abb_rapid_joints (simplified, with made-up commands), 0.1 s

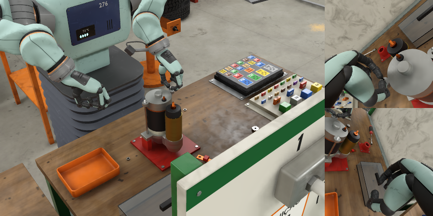R joints 128 88 -121 123 113 -41 23, 447 -218 251, 0 1 -100, 76 65 0, 8, tips 15 25 91, 15 54 92, 6 36 62. L joints 143 30 -129 123 92 -57 149, 422 46 183, 0 -1 -100, -97 -23 0, 1, tips 15 -28 91, 17 -46 92, 5 -37 54. Torso joints 278. Base. Camera 1133 -520 795, -64 48 -60, 62 79 -3
T_ROB_R: MoveAbsJ [128.2,87.7,-121.1,122.5,113.5,-40.9,23.1], v10, fine, tool0;
T_ROB_R: g_MoveTo 7.9;
T_ROB_R: Set_thumb [14.7,24.7,90.6];
T_ROB_R: Set_index [14.5,54.3,92.0];
T_ROB_R: Set_middle [5.6,36.0,62.0];
T_ROB_L: MoveAbsJ [142.8,29.7,-128.7,122.9,92.1,-56.7,148.8], v10, fine, tool0;
T_ROB_L: g_MoveTo 0.6;
T_ROB_L: Set_thumb [15.2,-28.3,90.9];
T_ROB_L: Set_index [16.9,-46.0,92.4];
T_ROB_L: Set_middle [5.0,-37.1,53.8];
Set_torso [278.0];
Set_base [0.0,0.0,0.0];

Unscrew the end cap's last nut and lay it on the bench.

T_ROB_R: MoveAbsJ [128.3,87.8,-121.1,122.6,113.5,-40.9,23.2], v10, fine, tool0;
T_ROB_R: g_MoveTo 8.3;
T_ROB_R: Set_thumb [14.8,24.7,90.5];
T_ROB_R: Set_index [14.5,54.2,91.9];
T_ROB_R: Set_middle [5.6,36.1,62.1];
T_ROB_L: MoveAbsJ [145.9,20.1,-129.7,114.1,118.9,-64.7,159.2], v400, fine, tool0;
T_ROB_L: g_MoveTo 0.0;
T_ROB_L: Set_thumb [15.7,-36.5,87.0];
T_ROB_L: Set_index [17.3,-37.9,87.3];
T_ROB_L: Set_middle [4.9,-37.1,53.4];
Set_base [0.0,0.1,0.0];
